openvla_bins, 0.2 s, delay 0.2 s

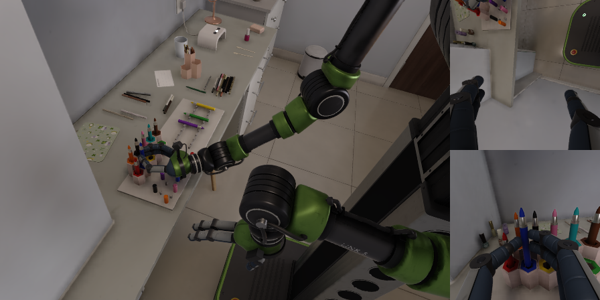R -246 16 862, -96 -23 18, 29 -69 67, 7, tips 0 -12 145, 12 12 146, -12 13 146. L -1 209 592, -54 44 72, 79 57 24, 126, tips 0 75 145, 12 -74 147, -12 -74 147. Base. Camera 785, 11 -66 -75

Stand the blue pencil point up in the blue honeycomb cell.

128 130 132 128 128 128 0 128 122 130 128 132 129 128 132 129 128 128 128 128 128 128 255 128 128 128 128 128 128 128 128 128 128 128 128
